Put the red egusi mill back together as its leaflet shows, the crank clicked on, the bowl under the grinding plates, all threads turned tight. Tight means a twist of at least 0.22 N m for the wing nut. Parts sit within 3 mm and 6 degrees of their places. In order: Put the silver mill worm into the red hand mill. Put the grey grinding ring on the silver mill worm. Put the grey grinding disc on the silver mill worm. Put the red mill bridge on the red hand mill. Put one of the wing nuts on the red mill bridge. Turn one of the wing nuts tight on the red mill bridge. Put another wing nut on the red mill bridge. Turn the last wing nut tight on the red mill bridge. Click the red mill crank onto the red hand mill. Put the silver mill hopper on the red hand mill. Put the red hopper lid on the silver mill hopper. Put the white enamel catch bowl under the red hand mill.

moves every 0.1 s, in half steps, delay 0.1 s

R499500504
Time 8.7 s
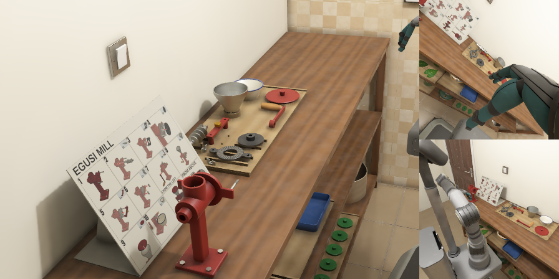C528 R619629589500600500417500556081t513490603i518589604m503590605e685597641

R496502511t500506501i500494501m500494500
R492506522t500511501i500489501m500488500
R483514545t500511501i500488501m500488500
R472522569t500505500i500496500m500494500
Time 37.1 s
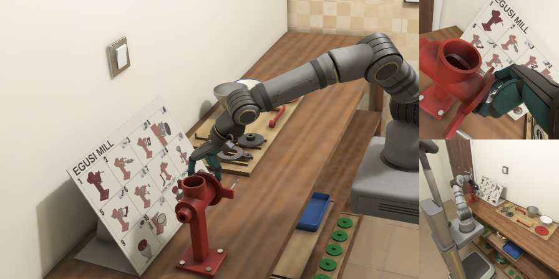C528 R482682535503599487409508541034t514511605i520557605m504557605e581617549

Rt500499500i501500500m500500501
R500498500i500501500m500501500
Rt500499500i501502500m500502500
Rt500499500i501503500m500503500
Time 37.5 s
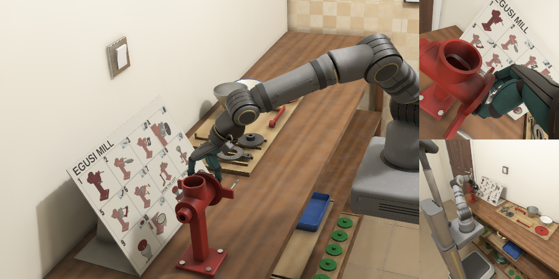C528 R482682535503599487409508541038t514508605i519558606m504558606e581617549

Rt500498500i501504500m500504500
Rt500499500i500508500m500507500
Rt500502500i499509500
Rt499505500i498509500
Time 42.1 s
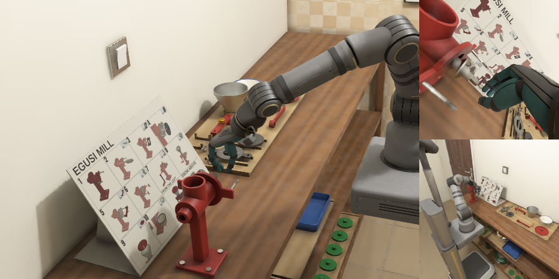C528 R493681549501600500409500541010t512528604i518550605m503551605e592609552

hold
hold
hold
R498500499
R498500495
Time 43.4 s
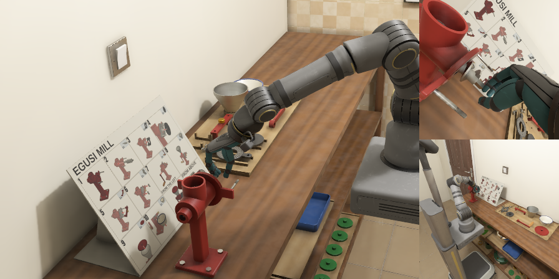C528 R491682545501600500409500541010t512528604i518550605m503551605e590611549

R494498487
R493498489
R493498489i500501501
R495500492
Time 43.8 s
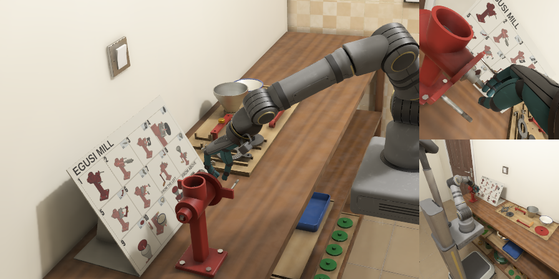C528 R490682542501600500409500541010t512528604i518550605m503551605e589612548

R493500489
R495500490
R493498489
R493498489
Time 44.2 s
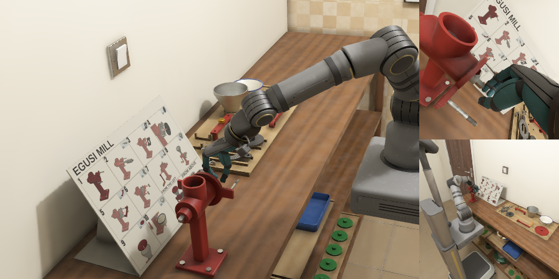C528 R489682540501600500409500541011t512528604i518551606m503551605e588613547

R493500489i501500499
R493500489
R495498490
R493498489
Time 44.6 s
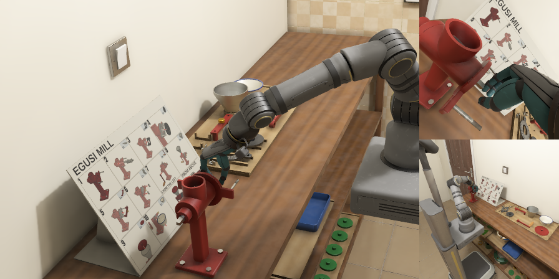C528 R488682538501600501409500541010t512528604i518550605m503551605e587614547

R494498487
hold
R502500501
Ri501502501
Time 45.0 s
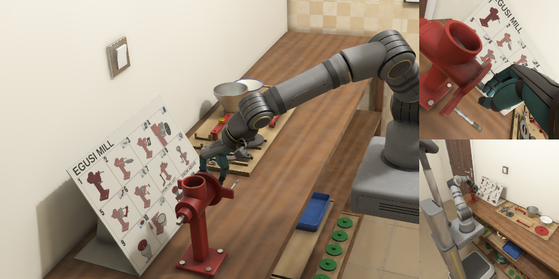C528 R488682538501600501409500541010t512528604i517549604m503551605e587615546

hold
R498500499500500500500i501502501
hold
R498498499
R501498503t500494500i500509501m500506500
R505496508t500488500i500517500m500512500
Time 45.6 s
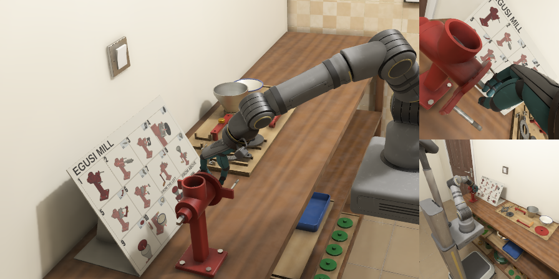C528 R488682538501600501409500541012t512527604i518551605m503552605e587614546

R511494523t500484500i500524499m500515500
R515488544499502502500t500482500i500524498m500518500
R521486570500508500500t500481500i500517499m500519500
R522488589500516500500t501481500i500513500m500519499
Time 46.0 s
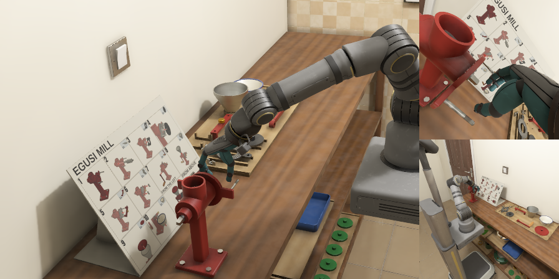C528 R490681543500600500409500542049t512511604i518575605m503568606e589612548

R519500608500528500500t501482499i500509501m500518500
R514516621500538500500
R512530628500544500500t500493499i500504499
R508538631500548500500
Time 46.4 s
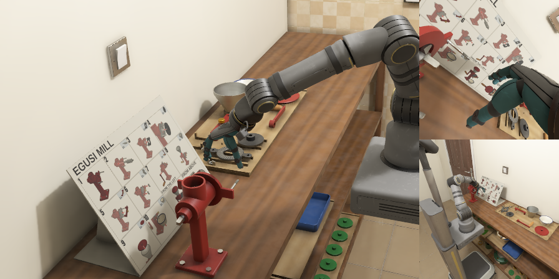C528 R494682564500600500420500560081t513490603i518587605m503589606e590609552

R508542633500550500500
R508542633500550500500
R508544633500550500500
R506542632500550500500
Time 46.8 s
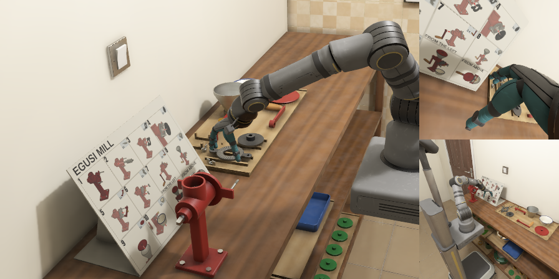C528 R495690587500600500441500581081t513489603i518589604m503589606e584613553

R506542632500550500500
R506542632500550500500
R508542633502550501500
R508544633502550501500
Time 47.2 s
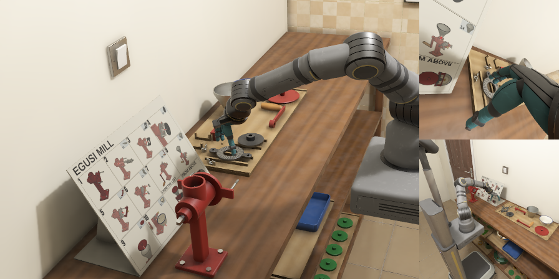C528 R496697611500600500469500595081t513489603i518589604m503589606e572620556

R507542624502548501500
R506538614500542500500
R506528592499534502500
R504520568499524502500
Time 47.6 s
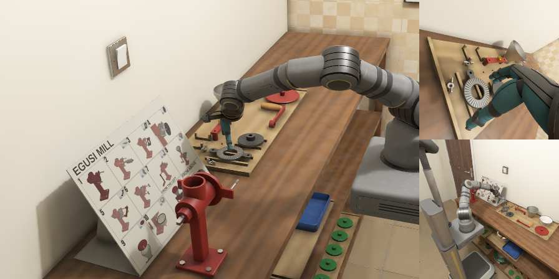C528 R497704631500600500495500600081t513489603i518589604m503589606e562629565

R502512539499516502500
R501506520
hold
hold
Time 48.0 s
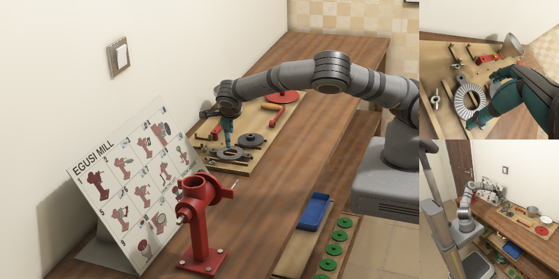C528 R497706636500600499502501600081t513489603i518589604m503589606e560631568

hold
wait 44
R501506503
R501516503503500499500
R500532504
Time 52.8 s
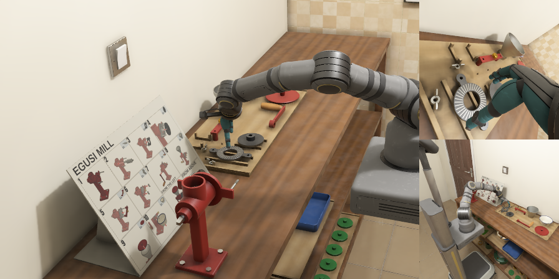C528 R497707636500600500502500600081t513489603i518589604m503589606e559632568

R500542504
R502548505
R503548503
R501540503
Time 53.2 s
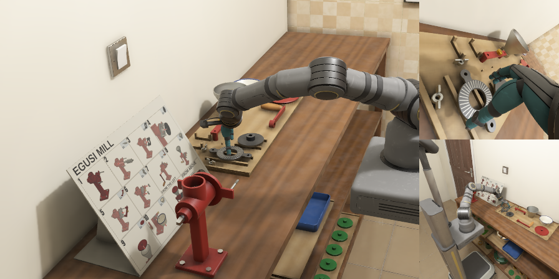C528 R497715637500600501502499600081t513489603i518589604m503589606e557636568

R499532502
R499520502
R501512503
hold
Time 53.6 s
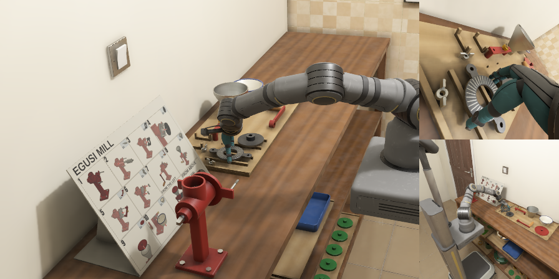C528 R497720637500600501502499600081t513489603i518589604m503589606e556638568

hold
R502500501
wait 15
Rt500506501i500496501m500499499
Rt500509501i500490501m500496499
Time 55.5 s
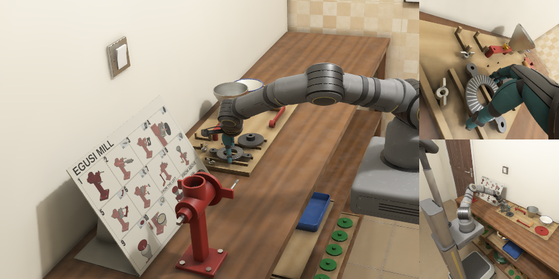C528 R497720637500600501502499600081t513490603i518588604m503589605e556638568

Rt500509501m500496500
Rt500502500i500493500m500494500
Ri500500501m500494501
Rm500495500
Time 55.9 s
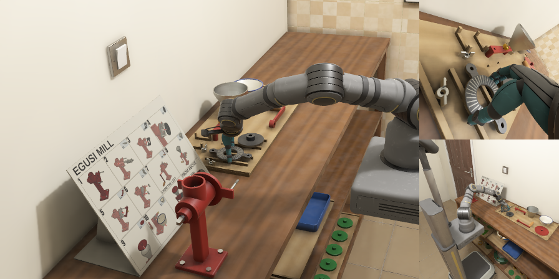C528 R497720636500600501502499600076t513494604i518582605m503583605e556638568

Rm500495500
Rt500510502i499492501m500499500
Rt500519502i499487500m500496500
Rt500527501i499483500m500494500
Rm500493500
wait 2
Rt500524501
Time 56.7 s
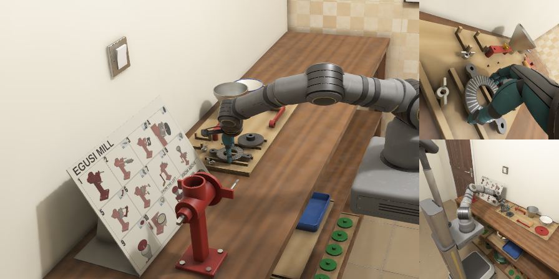C528 R497720636500600501502499600073t513496604i518580605m503581605e556638568

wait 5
R501494503
R501488503
R501474498497502501500
R500462489495500502500
R498450471486500508500
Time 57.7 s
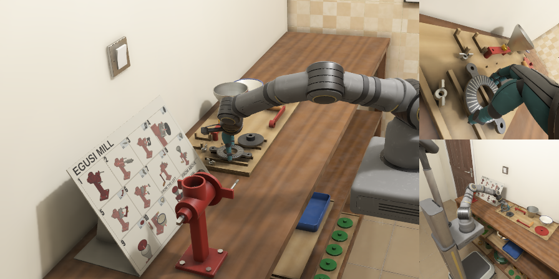C528 R497718636500600500503500600072t513496604i518580605m503581605e557638568

R497442456477500511500
R496446437467500515500e535436503
R495452421459500517500
R496462409456500520500
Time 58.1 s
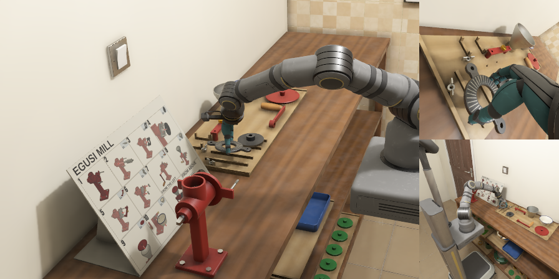C528 R496708625491598482502518598072t512496604i518581605m503581605e563626568

R495464406454500521500
R495468406451500522500
R495468406451500522500
R495468406451500522500
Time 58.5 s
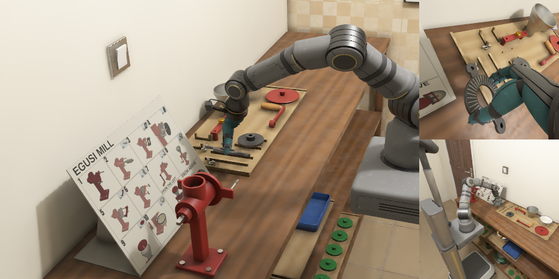C528 R495703610480589459499541591072t512496604i518581605m503582605e569618570

R495468404452498520500
R495468404452500520500
R494470404452500520500
R494470404451500522500
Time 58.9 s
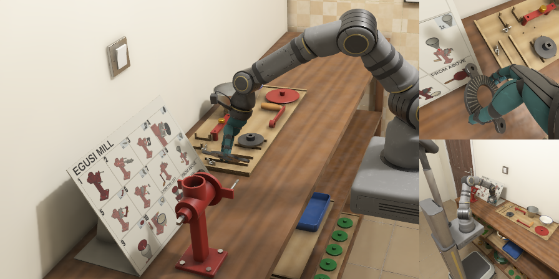C528 R494697592470571436492565576072t512496604i518581605m503582605e576610574

R494470404451500522500t502523501i500483501m500492500
R494470404451500522500
R494470404451500522500
R492472403451500522500
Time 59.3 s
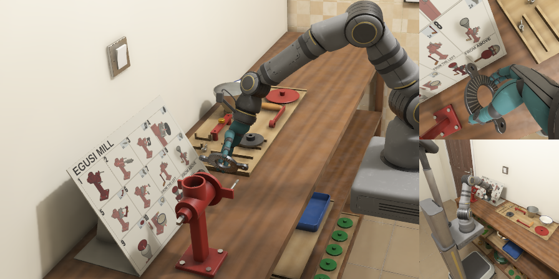C528 R492690572462542417480584551072t512496604i518581605m503582605e581606579

R492472403451500522500
R493474410454500521500
R494476421459500519500
R495482438469500514500
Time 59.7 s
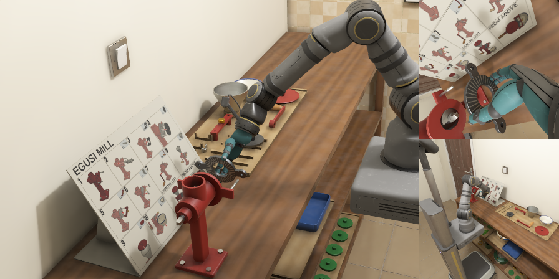C528 R491685555458512410469591527072t512497604i518581605m503582605e581606581

R497486456479500511500e492506493
R498492476487500506500
hold
hold
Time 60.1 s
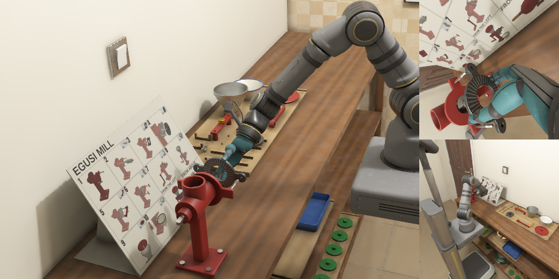C528 R490683549458502409465592518072t512497604i518581605m503582605e580607580

Rt503523501
hold
hold
R498498499500498500500
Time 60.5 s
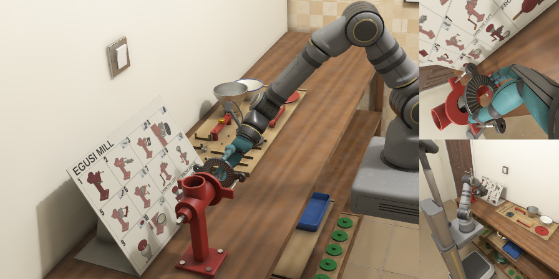C528 R490683549458501409465592518072t514497604i518581605m503582605e580607580

R496496494499496497500
R493496491500496496500
R493498489500496496500
R493498489
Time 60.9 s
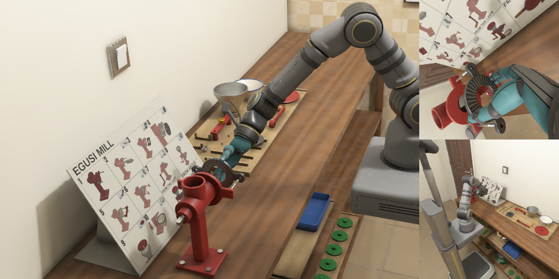C528 R489683547460502408466593517072t514497604i518581605m503582605e579608579

R495498490
R493496489
R493496489
R493496489500498500500t501522501i500482501
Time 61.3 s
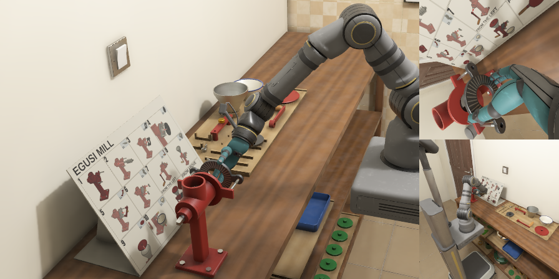C528 R488683545461502408466593517072t514497604i518581605m503582605e578608579

R495498490
R495498490
R495498490
R493498489
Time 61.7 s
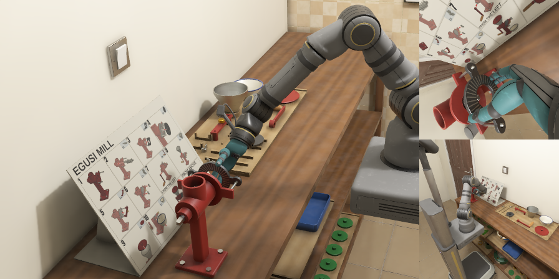C528 R487683543462502408466593516072t513497604i518581605m503582605e577609578

R493498489
R495498490
R495498490
R495498490
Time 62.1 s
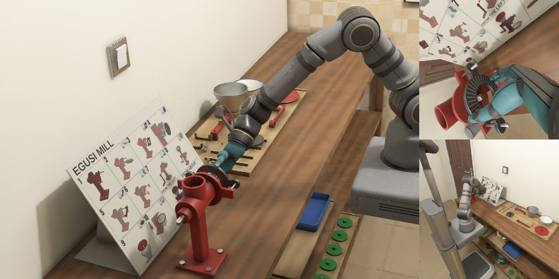C528 R486683541461502408466593516072t513497604i518581605m503582605e577609578

R495498490
R496498488
R496498488
R494498487
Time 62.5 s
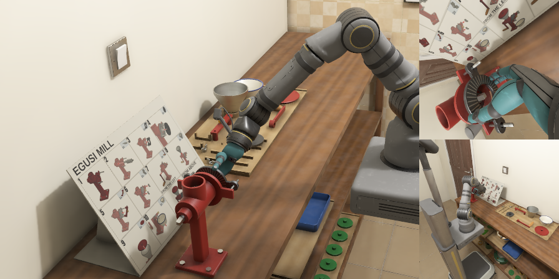C528 R485683538462502408466593516072t513497604i518581605m503582605e576610577

R493498489
R495496490
R495496490
R495496490
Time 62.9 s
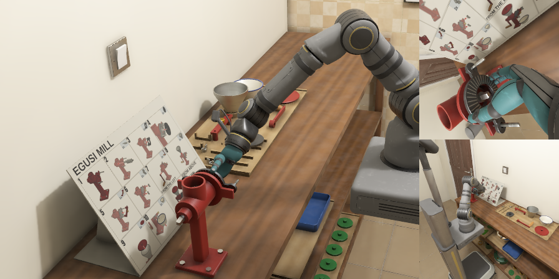C528 R484683536461502408466593516072t513497604i518581605m503582605e576610576

R495498490
R495498492
R498498495
hold
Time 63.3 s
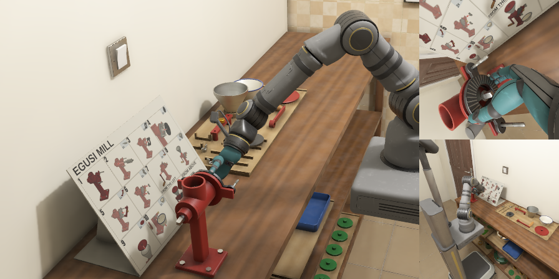C528 R483683535461502408466593517072t513497604i518581605m503582605e575611576

hold
R499498502
hold
hold
R500498500
R499498502
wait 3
Rt501519501i499483501m500493500
Rt500509501i499492501m500497500
Rt500499500i500501500m500501500
R502498501
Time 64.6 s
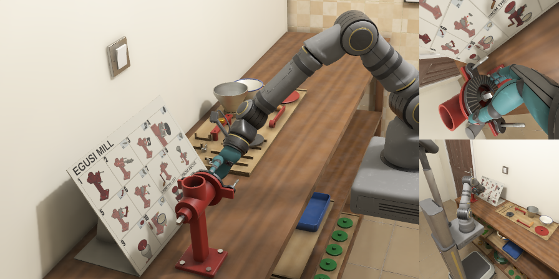C528 R483683535461502408466593516073t513496604i518581605m503582605e575611576

Rt500498500i501502500m500502500
Rt501498500i500501500m500502500
Rt500497499i500503500m500503500
Rt500495499i500506499m500506500
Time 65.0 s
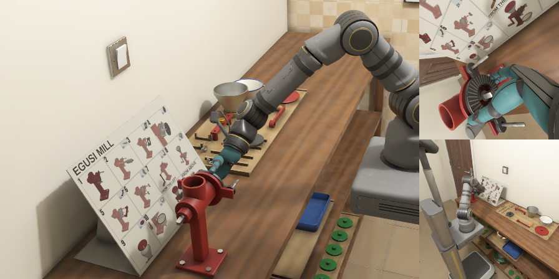C528 R483682535461502408466593516080t513493604i518586605m503586605e575611576

Rt500496499i500505499m500504500
Ri500502499
hold
Ri500499500m501500500
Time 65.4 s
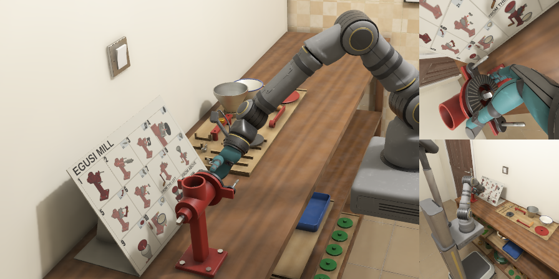C528 R483682535461502408466593516081t513489603i518590604m503590605e575611576

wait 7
R501500503
R500500504
R506500517501500498500
R515500533
R524502560506500496500
